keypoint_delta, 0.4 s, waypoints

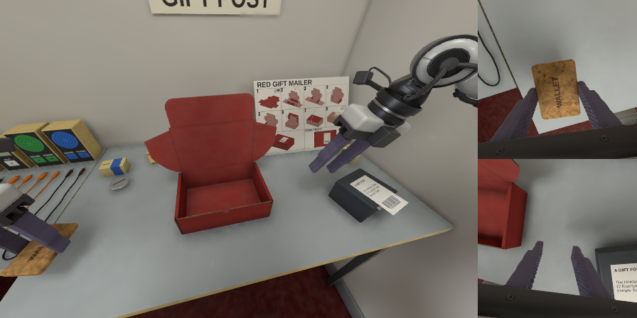R 224 286 307, -28 95 15, 95 24 21, 50. L -407 347 135, 0 100 0, 100 0 4, 69. Base. Head -9 40. Camera 433, 0 64 76, 100 0 0

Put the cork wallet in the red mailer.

R500500500 L630473569493501506504500495 B500500500
